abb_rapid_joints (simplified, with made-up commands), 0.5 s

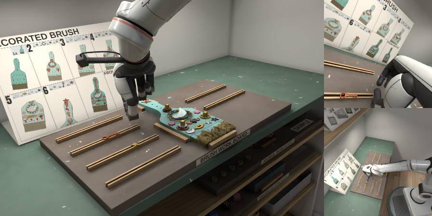R joints 22 11 110 -48 35 47, 606 -276 860, -2 -5 -100, 66 -75 2, 0, tips 24 51 155, 26 82 157, 9 62 105, -14 57 94, -31 56 84. Torso joints 369. Base. Camera 183 320 1205, 44 -80 -41, -89 -46 -4
MoveAbsJ [21.7,11.5,109.8,-47.8,35.0,46.5], v10, fine, tool0;
g_MoveTo 0.0;
Set_thumb [24.4,50.9,154.8];
Set_index [25.6,82.4,156.9];
Set_middle [9.1,61.7,105.2];
Set_ring [-13.6,57.0,93.9];
Set_little [-30.6,55.7,84.3];
Set_torso [369.4];
Set_base [0.0,0.0,0.0];

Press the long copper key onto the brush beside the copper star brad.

MoveAbsJ [23.9,7.9,115.2,-16.5,21.2,8.9], v300, fine, tool0;
Set_thumb [24.1,51.0,154.5];
Set_index [25.4,82.8,157.0];
Set_middle [9.2,61.8,105.2];
Set_ring [-13.6,57.0,93.4];
Set_little [-29.6,55.3,84.7];
Set_base [0.0,-0.1,0.0];
